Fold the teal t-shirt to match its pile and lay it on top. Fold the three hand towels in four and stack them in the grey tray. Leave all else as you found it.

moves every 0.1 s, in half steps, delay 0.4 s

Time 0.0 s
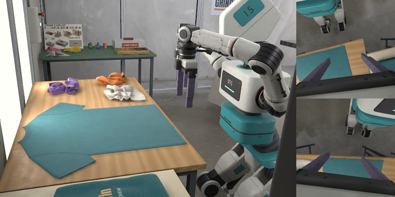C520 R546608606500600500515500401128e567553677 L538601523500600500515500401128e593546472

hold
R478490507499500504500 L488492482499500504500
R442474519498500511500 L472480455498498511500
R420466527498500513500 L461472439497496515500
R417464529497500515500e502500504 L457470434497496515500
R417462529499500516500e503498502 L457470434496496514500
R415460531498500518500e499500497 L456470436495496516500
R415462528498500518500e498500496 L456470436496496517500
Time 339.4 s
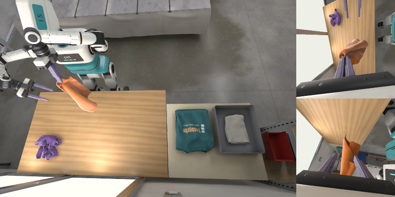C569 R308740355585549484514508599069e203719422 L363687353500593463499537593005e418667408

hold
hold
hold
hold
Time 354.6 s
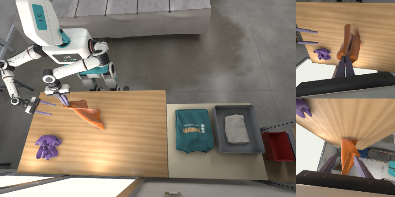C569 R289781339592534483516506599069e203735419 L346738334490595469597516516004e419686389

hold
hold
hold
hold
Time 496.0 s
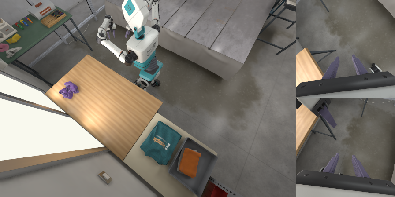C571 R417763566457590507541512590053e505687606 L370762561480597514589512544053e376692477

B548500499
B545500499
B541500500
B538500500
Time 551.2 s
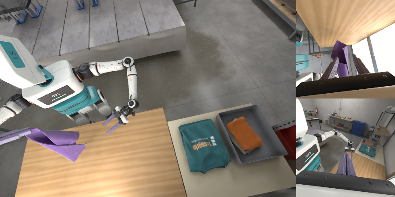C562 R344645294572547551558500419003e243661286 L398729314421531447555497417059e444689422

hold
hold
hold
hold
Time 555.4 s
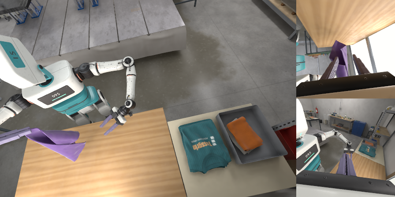C562 R344645294572547551558500419003e243661286 L392730312425531442560497420059e444690423

L436518479502482501500
L439516478502482501500
L452514483503486499500
L467510489501490498500
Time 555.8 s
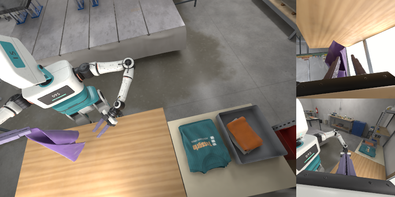C562 R344645294572547551558500419003e243660286 L378735307434533433570498429046e444690421

L485506494500494500500
L495502497
L500502500
hold
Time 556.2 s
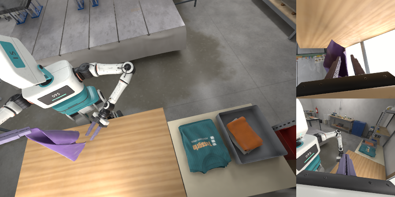C562 R344645294572547551558500419003e243660286 L365739303442534426579499438042e445688410

hold
hold
hold
hold
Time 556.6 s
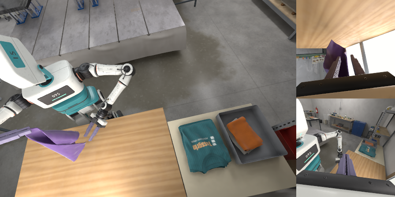C562 R344645294572547551558500419003e243660286 L363740302444534424580500441042e444688407

hold
hold
L487506486
L475512470
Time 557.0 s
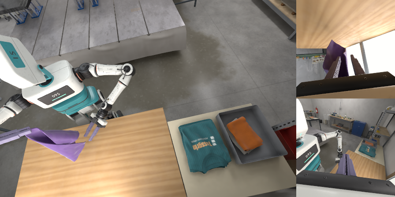C562 R344645294572547551558500419003e243660286 L363740302444534424580499440042e444688407

L471516466
L472516468
L472516468
L475514470
L485508482
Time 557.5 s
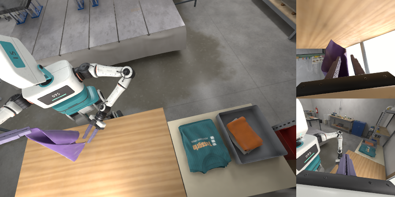C562 R344645294572547551558500419003e243660286 L359741298444534424580499440042e444689402

L494504494
hold
L500500500500500500479
hold
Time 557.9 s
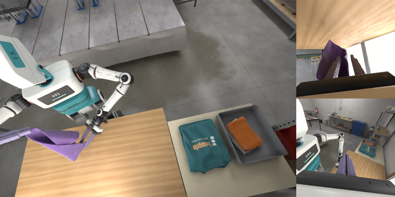C562 R344645294572547551558500419003e243660286 L354745291444534424580500440042e441692390

hold
hold
L502500501500500500480
hold
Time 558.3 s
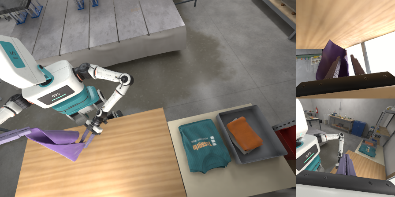C562 R344645294572547551558500419003e243660286 L353745291444534424580500440029e441692390

L499500502
hold
hold
hold
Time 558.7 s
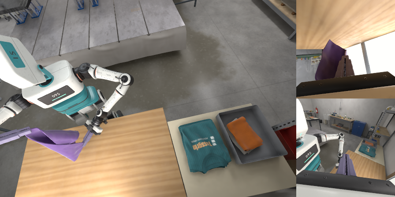C562 R344645294572547551558500419003e243660286 L354745291444534424580499441003e441692390

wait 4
R498504499494498499500 L514496512504502497500
R496506495486496497500 L531492526507506495500
R493510496476494494500 L546486541509512491500
R491514495469494494500 L556482551511514488500
R490516492466492495500 L561478552512514486500
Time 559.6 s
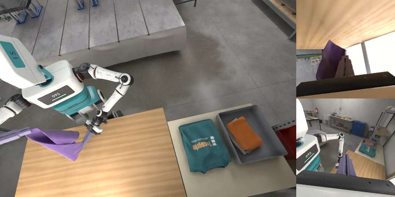C562 R344645294572547551558500419003e243660286 L354745291444534424580499440003e441692390

R489516491466492495500 L561478547512516486500
R489518494466490495500 L559478542513516484500
R489518494465490497500 L556476535513514484500e491452541
R489520494467490498500 L555474528510514485500e493474537
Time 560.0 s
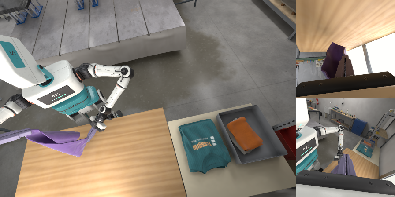C562 R343648293572552545561485422003e241660286 L363742300442543431576499435003e443681400

R491520495469488499500 L555476521510514485500e496488528
R492520493468488500500 L552472513510512482500e498496520
R490520492468488500500 L552470506510510482500e500500512
R489520494468486500500 L551466503509510484500e502504505
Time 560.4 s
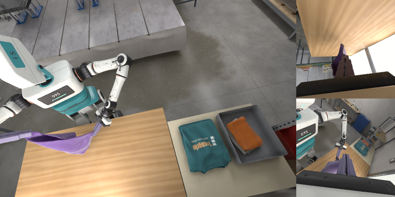C562 R340652291571561534565461435003e239660287 L377736310440556443567497426003e442666413

R491522495467486502500 L550464500506510485500e501504498
R491522495468486505500 L549464498506510485500e501502494
R489522494469484506500 L545462497506510485500e500498484
R489524494470484504500 L540464494506508485500e497488480
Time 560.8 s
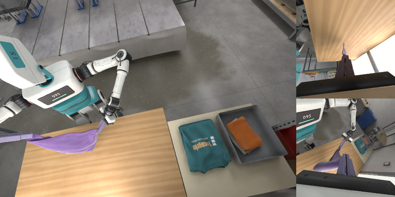C562 R338656290569568526570449450003e238660287 L387731312442565451561495421003e442666416

R489526491469482506500 L534464492504508484500
R488526489471482507500 L528466490504510484500
R491526488473482508500 L525468488504510484500
R489526487472482510500 L524470486504510484500
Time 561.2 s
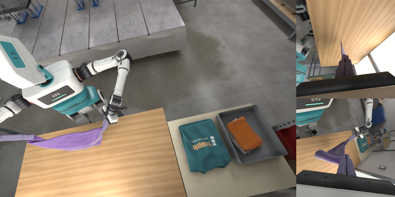C562 R336661289564575516576441472003e237660288 L398723312447574459554492417003e442666415

R488526489471480511500e498494504 L525468484502508485500
R489526491474480511500 L522468480502508485500
R490524492475480512500 L521470479502510485500
R492526493474480513500 L517474477502510485500
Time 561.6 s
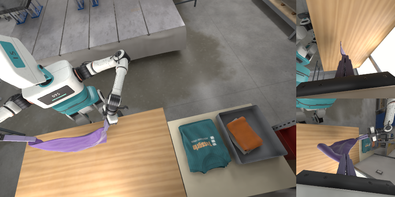C562 R334667286559581506581441498003e236660288 L406714310455582466547489412003e439659407

R491526495476480514500 L517476477499508486500
R492526498476478514500 L514480475499508486500
R491526500478478515500 L509482475501508487500
R489526499478478515500 L507484474501510487500
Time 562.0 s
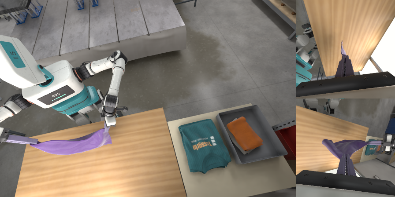C562 R331673284551586498584451522003e237659288 L410707306462587470539486409003e436654400

R489526496480476516500 L507486474499510486500
R489528496481476517500 L506488473498508487500
R489528494481476517500 L506488473498508487500
R489528491480476519500 L507490472498508487500
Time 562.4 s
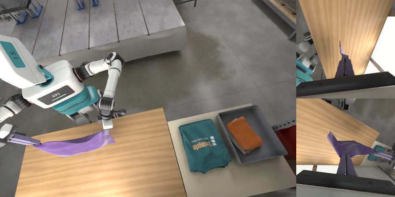C562 R330678284544589490584464541003e238659288 L413703301469591472533483407003e433651394

R490526490482476520500 L505490471498508487500
R491526491485476519500 L505494471497508489500
R490528492487476520500 L507496472497510489500
R492530493487476520500e513498498 L507500472496510491500
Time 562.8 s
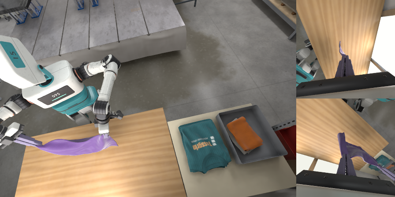C562 R327684283535592484578481560003e239660287 L414700295476593473525479405003e430648388

R495528493488476521500e514494499 L507502472496508491500
R495526493488476521500e515488502 L507506472496508491500
R495528493490474522500e511482504 L505508471498510492500
R495528493490474522500e512488502 L503512470497508494500
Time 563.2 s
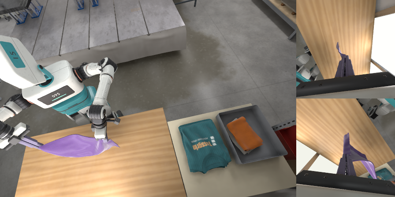C562 R325691280523595477565502576003e243660286 L416699288483595473515476404003e425647380

R495528493492474523500 L501514469495508493500
R492530493492474523500 L501516469495508493500
R488528493495476522500e509494500 L500516470496508495500
R489522496497480519500e504486505 L497514476497508496500
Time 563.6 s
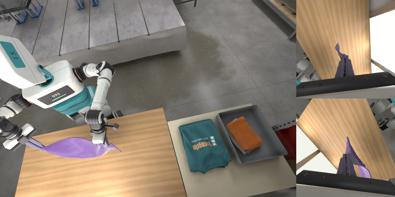C562 R324697279512596473548518586003e246657286 L417700282486595472508473404003e422648374

R493514496498486512500e504488505 L499512481497506496500
R496508498499492506500
L501502498
hold
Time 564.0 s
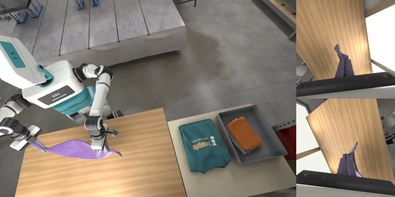C562 R322703277502595470529528591003e249657286 L417704276489595470502470404003e420650370

hold
hold
hold
L501498498
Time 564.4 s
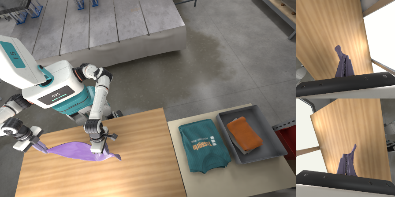C562 R321705277499595469521531593003e249656287 L417705273490595470499469405003e420651368

hold
hold
hold
hold
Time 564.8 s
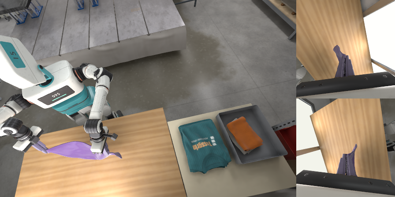C562 R321705277499595469521531593003e249656287 L417705273490595470499469405003e419651368

hold
hold
hold
hold
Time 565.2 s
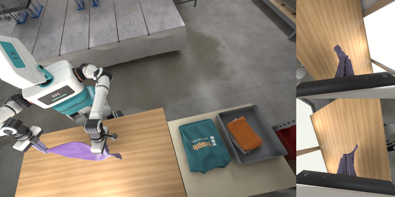C562 R321705277499595469521531593003e249656287 L417705273489595470499469405003e419651368

hold
hold
hold
hold
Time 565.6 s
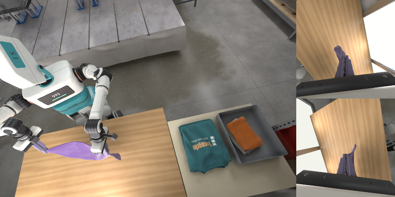C562 R321705277499595469521531593003e249656287 L417705273489595470499469405003e419651368

hold
hold
hold
hold
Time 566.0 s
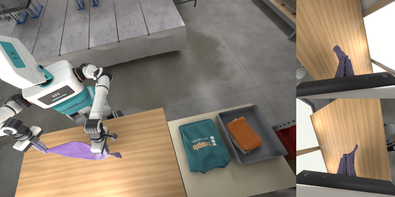C562 R321705277499595469521531593003e249656287 L417705273489595470499469405003e419651368

hold
hold
hold
hold
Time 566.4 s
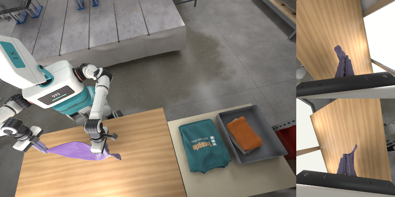C562 R321705277499595469521531593003e249656287 L417705273489595470499469405003e419651368

hold
hold
hold
hold
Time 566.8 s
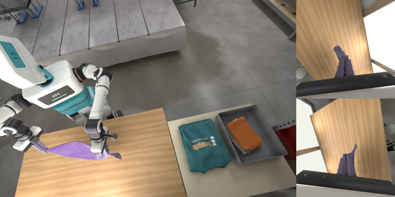C562 R321705277499595469521531593003e249656287 L417705273489595470499469405003e419651368

hold
hold
hold
hold
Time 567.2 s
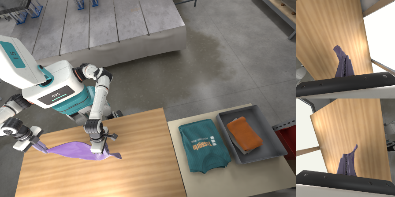C562 R321705277499595469521531593003e249656287 L417705273489595470499469405003e419651368

hold
hold
hold
hold
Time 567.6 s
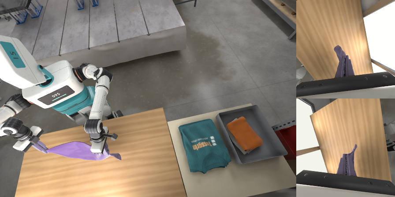C562 R321705277499595469521531593003e249656287 L417705273489595470499469405003e419651368

hold
hold
hold
hold
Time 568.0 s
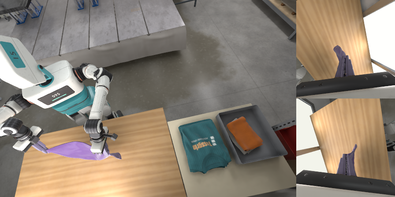C562 R321705277499595469521531593003e249656287 L417705273489595470499469405003e419651368

hold
hold
hold
hold
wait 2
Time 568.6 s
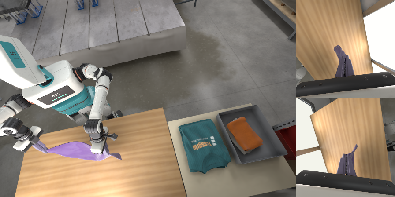C562 R321705277499595469521531593003e249656287 L417705273489595470499469405003e419651368

hold
R495508497503500504500 L505510498502500501500
R489518496505500507500 L509518496504502500500
R489522494504500509500 L511522492504502500500
R489518494504500509500 L510518494503500499500
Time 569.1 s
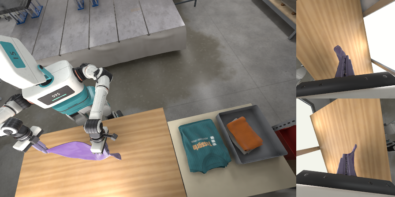C562 R321705277499595469521531593003e249656287 L417705273489595470499469405003e419651368

R492510498 L505510498
L503502499
hold
hold
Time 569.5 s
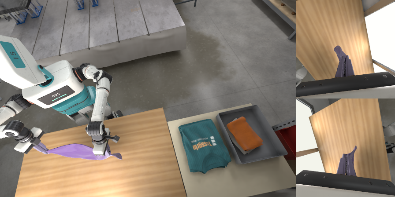C562 R320708276495596472520529594003e250657286 L419708272489595472499472404003e419654365

hold
hold
hold
hold
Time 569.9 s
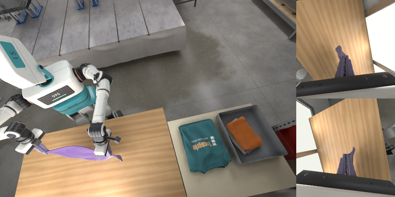C562 R318710276492596473520528594003e250658286 L419710272489596472499472404003e418654365

hold
hold
hold
hold
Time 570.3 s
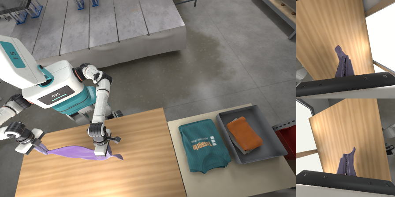C562 R319710276492596473520528594003e250658286 L419710272489596472499472404003e418654365

hold
hold
hold
hold
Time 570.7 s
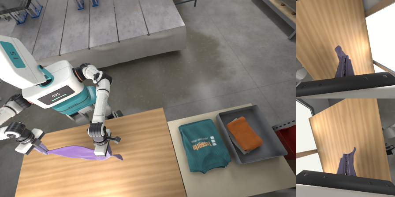C562 R319710276492596473520528594003e250657286 L419710272489596472499472404003e418654365

hold
hold
hold
hold
